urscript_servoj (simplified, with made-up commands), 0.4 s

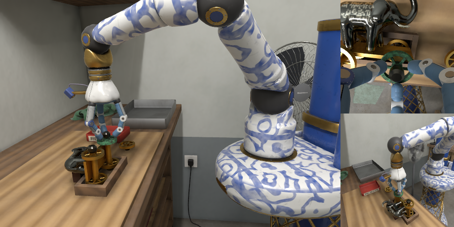R joints -36 46 -74 96 46 75 90, 520 -93 132, 1 1 -100, -73 -68 -1, 33, tips 0 -24 147, 21 13 146, -21 12 147. Torso joints 507. Base. Camera 512 614 378, -24 -93 -28, -97 26 -3
servoj([-0.6277, 0.7953, -1.2854, 1.6701, 0.8032, 1.3018, 1.5736])
rq_move(195)
set_thumb([0.000, -0.024, 0.147])
set_index([0.021, 0.013, 0.146])
set_middle([-0.021, 0.012, 0.147])
set_torso([0.507])
set_base([0.000, 0.000, 0.0000])

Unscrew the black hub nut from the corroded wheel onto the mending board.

servoj([-0.6671, 0.9310, -1.4366, 1.6672, 0.9382, 1.4076, 2.3955])
rq_move(208)
set_thumb([0.000, -0.019, 0.147])
set_index([0.018, 0.011, 0.146])
set_middle([-0.017, 0.009, 0.147])
